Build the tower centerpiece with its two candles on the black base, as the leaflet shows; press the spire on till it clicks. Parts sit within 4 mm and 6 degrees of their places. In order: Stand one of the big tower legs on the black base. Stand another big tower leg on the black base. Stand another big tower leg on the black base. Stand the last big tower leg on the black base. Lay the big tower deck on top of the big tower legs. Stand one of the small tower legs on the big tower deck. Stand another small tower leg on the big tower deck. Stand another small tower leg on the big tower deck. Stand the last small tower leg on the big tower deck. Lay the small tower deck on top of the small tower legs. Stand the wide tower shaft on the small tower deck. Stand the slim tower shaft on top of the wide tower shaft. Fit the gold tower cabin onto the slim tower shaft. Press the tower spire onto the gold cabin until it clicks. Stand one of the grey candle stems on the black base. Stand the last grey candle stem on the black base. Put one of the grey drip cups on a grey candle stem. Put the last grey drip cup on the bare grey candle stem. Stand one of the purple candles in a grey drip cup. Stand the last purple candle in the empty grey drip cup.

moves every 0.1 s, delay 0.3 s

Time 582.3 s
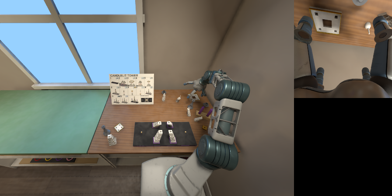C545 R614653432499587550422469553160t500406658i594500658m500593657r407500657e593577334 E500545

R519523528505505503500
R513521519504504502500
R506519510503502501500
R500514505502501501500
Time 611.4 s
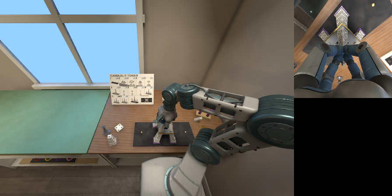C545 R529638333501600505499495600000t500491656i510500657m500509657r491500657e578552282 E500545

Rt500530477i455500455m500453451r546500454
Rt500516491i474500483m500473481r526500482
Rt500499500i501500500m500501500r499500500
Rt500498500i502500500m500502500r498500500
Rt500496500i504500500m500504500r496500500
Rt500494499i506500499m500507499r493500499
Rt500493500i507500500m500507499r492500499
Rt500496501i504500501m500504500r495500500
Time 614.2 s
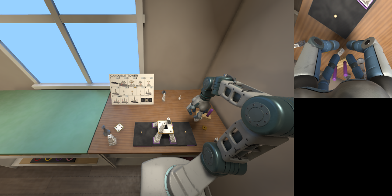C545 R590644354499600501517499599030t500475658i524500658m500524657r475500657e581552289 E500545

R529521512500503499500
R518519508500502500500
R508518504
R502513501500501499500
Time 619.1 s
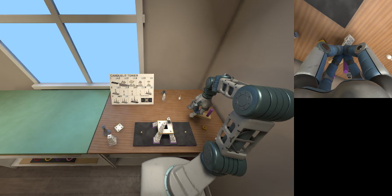C545 R588646362500600502517498599000t500491656i508500657m500510657r490500657e579553295 E500545

R450483500500497501500
R452483498501496501500
R450484497501496501500
R451486493500496500500
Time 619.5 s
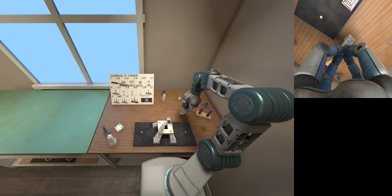C545 R566639363500600503512497599000t500491656i508500657m500510657r490500657e574552293 E500545

R454490484500496500500
R458494475500496501500t500531475r547500452
R464497468501496501500
R469499465501496500500
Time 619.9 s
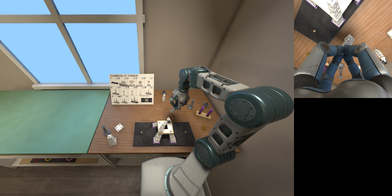C545 R546633359500600504506496600000t500491656i508500657m500510657r490500657e570551291 E500545

R474500467500497500500
R480501473500498501500
R488505483
R495509492499499500500
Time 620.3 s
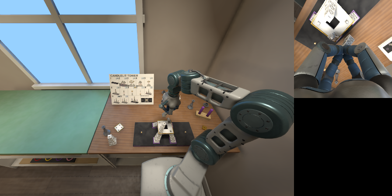C545 R532632345500600505501495600000t500491656i508500657m500510657r490500657e573551285 E500545

R498507498499499500500
hold
hold
Rt500531476i453500450m500453450
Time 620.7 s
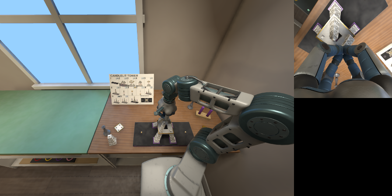C545 R528635340500600505499495600000t500491656i508500657m500510657r490500657e574551284 E500545

hold
R501501500
R501502500
R500503500
R500504500
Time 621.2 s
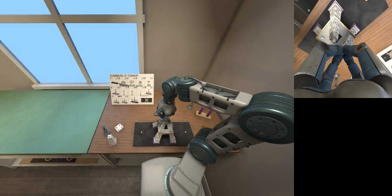C545 R528635340499600505499495600000t500491656i508500657m500510657r490500657e574551284 E500545

R500504500
R500505500
R500505500
R500504500
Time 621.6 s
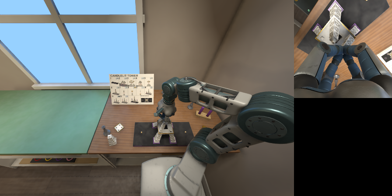C545 R528636340499600505499495600000t500491656i508500657m500510657r490500657e574551285 E500545

R500504500501500500500
R500504500
hold
hold
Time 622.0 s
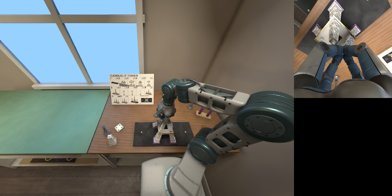C545 R528638340499600505499495600000t500491656i508500657m500510657r490500657e574551285 E500545

hold
R500500500t500517490i471500479m500471479r528500480
Rt500501500i501500500m500501500r501500500
Rt500498500i502500500m500502500r498500500
Rt500496500i504500500m500504500r496500500
Rt500493499i507500499m500506499r494500499
Rt500492500i508500499m500506499r494500499
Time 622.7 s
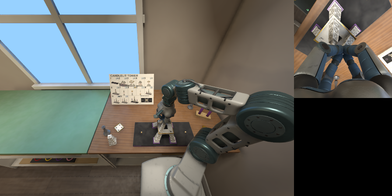C545 R528639341499600506499494600005t500489657i511500658m500513658r487500658e574551285 E500545

Ri506500500m500504500r496500500
Rt500495501i502500500
R500495500t500496502r500500501
R500484500
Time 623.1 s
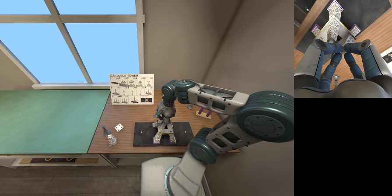C545 R528639341499600506499494600016t500483656i518500657m500518657r482500657e574551285 E500545

R508477498500498500500t500494501i506500500m500506500r494500500
R522477495499494499500t500496500
R537485491499491499500
R547496489499489499500
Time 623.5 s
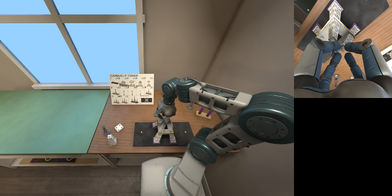C545 R530633340499600506498494600022t500478658i519500657m500519657r481500658e576552283 E500545

R553506488499489499500
R554510488499489499500
R553512488499489499500
R553512488499489499500
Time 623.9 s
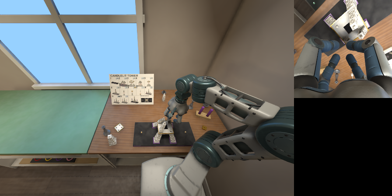C545 R551631335499600504481496598030t500475658i524500657m500524657r476500657e582553270 E500545

R553513488499489499500
R553514488499489499500
R552515488500489499500
R552515488500489499500e500495498
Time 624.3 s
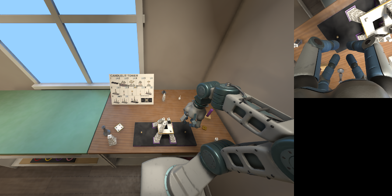C545 R574637330499600502465497593030t500475658i524500657m500524657r476500657e581553260 E500545

R553516488499489498500
R553517488499489498500
R551518490499489499500
R549520490500489499500
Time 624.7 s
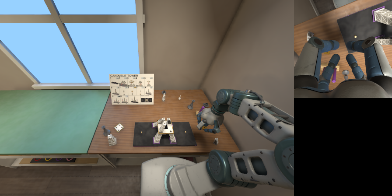C545 R594643325499600502451498587030t500475658i524500657m500524657r476500657e580551259 E500545

R543521491500490499500
R535522493500491498500
R523521496500493498500
R511519498500496499500
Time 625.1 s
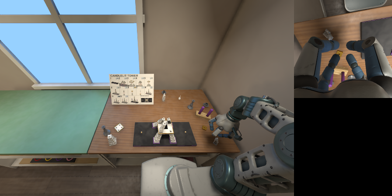C545 R614651320498600500438499579030t500475658i524500657m500524657r476500657e584551265 E500545

R503514500500498499500
R500507501
hold
hold
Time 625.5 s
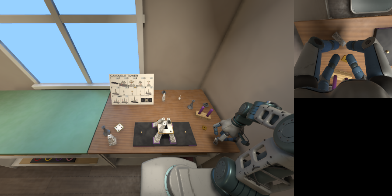C545 R621659319499600500433499574030t500475658i524500657m500524657r476500657e589552270 E500545

R499505501
R499511501
R500514500
R500514500
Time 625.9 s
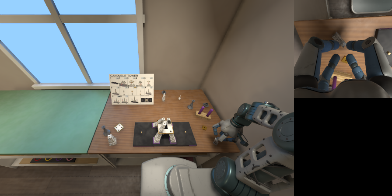C545 R621661319500600500433500574030t500475658i524500657m500524657r476500657e589552270 E500545

R500512500
R500509500
R500505500
R500502500
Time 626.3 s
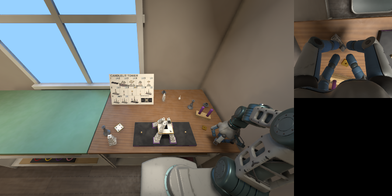C545 R621666319500600500433500574030t500475658i524500657m500524657r476500657e591553274 E500545

hold
Rt500506500i496500500m500495500r504500500
hold
Rt500506499i496500500m500495500r504500500
Rt500506499i496500500m500495500r504500500
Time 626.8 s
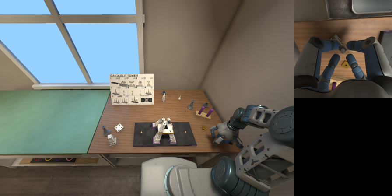C545 R621668319500600500433500574028t500476658i523500657m500524657r476500657e592553275 E500545

Rt500505500i496500500m500495500r504500500
Rt500504500i496500500m500495500r504500500
Rt500504500i496500500m500495500r504500500
Rt500505500i496500500m500495500r504500500
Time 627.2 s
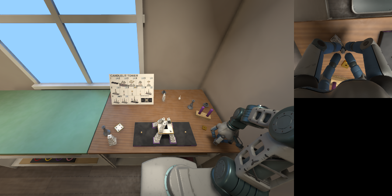C545 R621667319500600500433500574016t500483657i519500657m500518658r481500657e592553275 E500545

Ri496500500m500495500r504500500
Rt500505500i496500500m500495500r505500500
Rt500500499i495500500m500500499r505500500
Rt500499499i495500500m500500499r505500500
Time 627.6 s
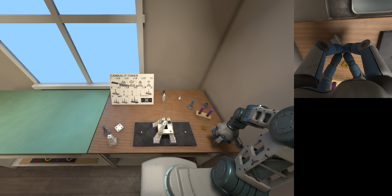C545 R621667319500600500433500574005t500489658i514500657m500512658r486500657e592553275 E500545

Ri494500500r501500500
Rt500507497i490500495m500489495r510500495
Rt500520488i471500479m500469480r530500479
Rt500527482i462500467m500460468r540500467
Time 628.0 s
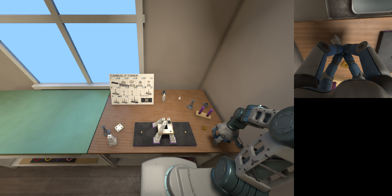C545 R621667319500600500433500574006t500488657i511500659m500513658r488500659e592553275 E500545

R500499500t500525483i463500469m500462470
R500496500i464500470r538500469
R500492500
R500488501m500463470
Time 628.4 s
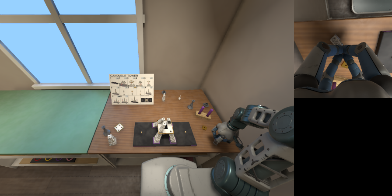C545 R621667319500600500433500574000t500491656i509500657m500510657r490500657e592553275 E500545

R500486500
R500490500
hold
hold
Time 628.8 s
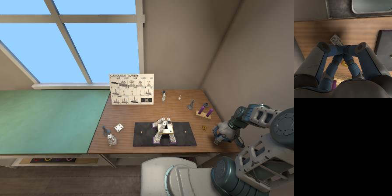C545 R621663319500600501433500574000t500491656i509500657m500510657r490500657e590552272 E500545

hold
R497490501500502500500
R493480501500504500500
R480475503500507500500
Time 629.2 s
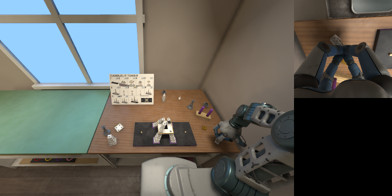C545 R621662319500600500433500574000t500491656i509500657m500510657r490500657e590552271 E500545

R466475506500510500500t500527480i461500465m500459464r542500463
R456476507500511500500t500530477i457500459m500455458r545500457
R451478507500512500500t500532473i454500453m500452451r548500451
R450480508500513501500e494503482
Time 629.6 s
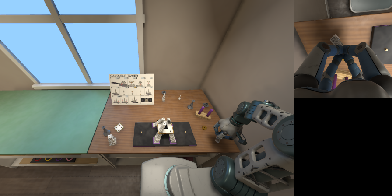C545 R612652321501600501440500580000t500491656i509500657m500510657r490500657e583551265 E500545

R449481509500512501500t500532474e500504486
R449481508500512501500e503504491
R448482508501512501500
R448483508501513501500
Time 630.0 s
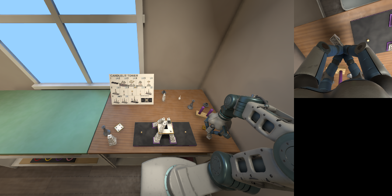C545 R592643324501600501456499590000t500492655i509500657m500510657r490500657e580552257 E500545

R448484508500513501500
R447486509500512501500
R446488509500512501500
R447492508500512501500
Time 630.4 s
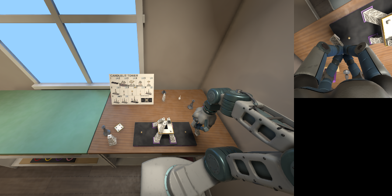C545 R572636327502600503471498596000t500492655i509500657m500510657r490500657e583554257 E500545

R449496508500511501500
R456498508500510501500
R464500506501509501500
R477505503501506501500
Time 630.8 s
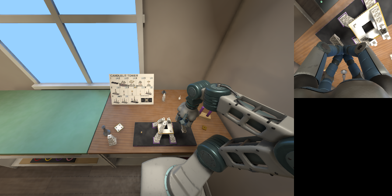C545 R550632330502600503489498599000t500492655i509500657m500510657r490500657e584554269 E500545

R489509501500503501500
R497506501t500530477i457500457m500454454r546500455
R500502500t500525482i462500466m500458463r541500464
R500500500t500523485i465501471m500462468r538501469
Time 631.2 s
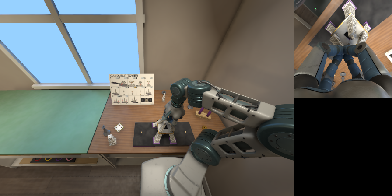C545 R537634332502600503500497600000t500492655i509500657m500510657r490500657e581553277 E500545

hold
hold
hold
R500502500501500500500
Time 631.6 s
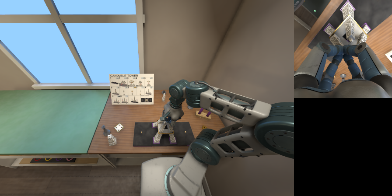C545 R536634333501600503500497600000t500491656i509500657m500510657r490500657e581553277 E500545

R500503500502500500500
R500503500
R500503500
R500504500i465501472r538501469
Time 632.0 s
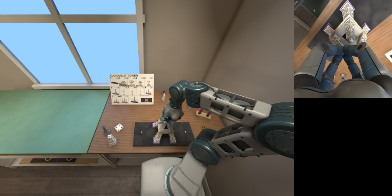C545 R536635333501600504500496600000t500491656i509500657m500510657r490500657e582553277 E500545

R500505500
R500505500
R500505500
R500505500
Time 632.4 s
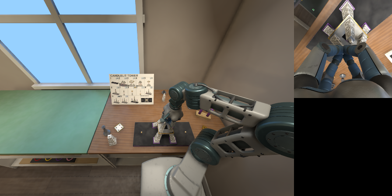C545 R536637333501600505500495600000t500491656i509500657m500510657r490500657e581553277 E500545

R500504500
hold
hold
Rt500519487i471501478m500467475r532501476
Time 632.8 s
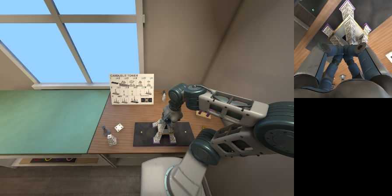C545 R536639333501600505500495600000t500491656i509500657m500510657r490500657e581553278 E500545

Rt500507496i489500494m500488493r512500493
Rt500499500i501500500m500501500r499500500
Rt500497500i503500500m500503500r497500500
Rt500495500i505500500m500505500r495500500
Rt500493500i508500499m500506499r494500499
Rt500494501i508500500m500505500
Rt500497501i504500500m500503500r497500500
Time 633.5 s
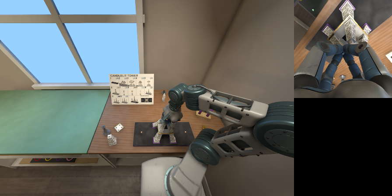C545 R536639333501600505500495600009t500487656i513500657m500514657r486500658e581553277 E500545

R500498500
R500489500
R498479501500498499500t500493500i507500500m500507500r493500500
R486474503500488499500t500481500i518500500m500518500r482500500
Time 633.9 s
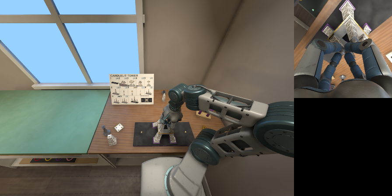C545 R536639333501600505500495600017t500482657i518500657m500518657r482500657e581553277 E500545

R472476505499477499500t500470500i529500500m500529500r471500500
R458485507499471499500i525500500m500525500r475500500
R449496509499468499500t500486500
R446506510499467499500
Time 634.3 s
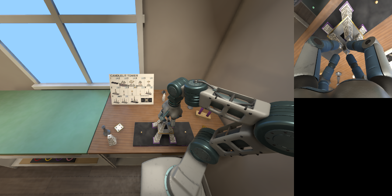C545 R528628334501600505478496597060t500459658i538500658m500538658r461500658e580553280 E500545

R446512510499468499500
R447516510499468499500
R448519509499467500500
R449521509500467500500
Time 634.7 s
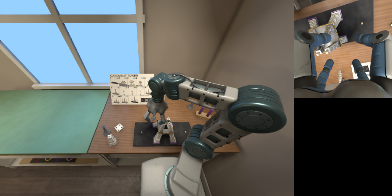C545 R508630338501600503440498580079t500451657i549500657m500549657r451500657e564551294 E500545

R451523509500468500500
R451525509500468500500
R451526509499468501500
R453527509499467501500
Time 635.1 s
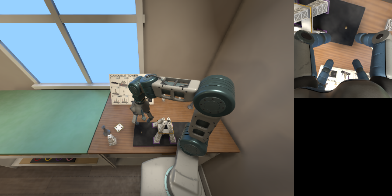C545 R486639342502600502409501542079t500451657i549500657m500549657r451500657e544552305 E500545

R454529509500467501500e458519518
R456532508500468501500
R458535508500468501500
R460537508500468501500
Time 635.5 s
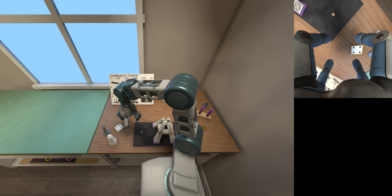C545 R466650345501600501400501494079t500451657i549500657m500549657r451500657e524558314 E500545

R464537507500469501500
R472534506500473501500
R479531505500478501500
R488525503500485501500
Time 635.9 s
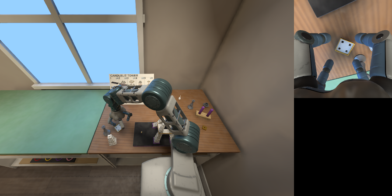C545 R447668348501600500417501444079t500451657i549500657m500549657r451500657e506568320 E500545

R496519502501491501500
R500510500
hold
hold
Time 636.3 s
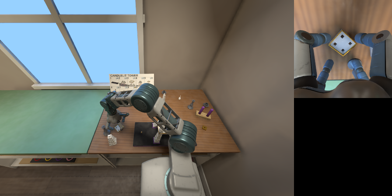C545 R442678349500600500430500428079t500451657i549500657m500549657r451500657e498575323 E500545

hold
hold
R500505501
R501510501
R500513501
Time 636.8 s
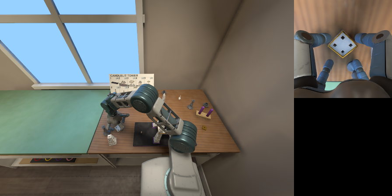C545 R442678349500600500430500428079t500451657i549500657m500549657r451500657e498575323 E500545

R500513500
R500511500
R500508499
R501505499
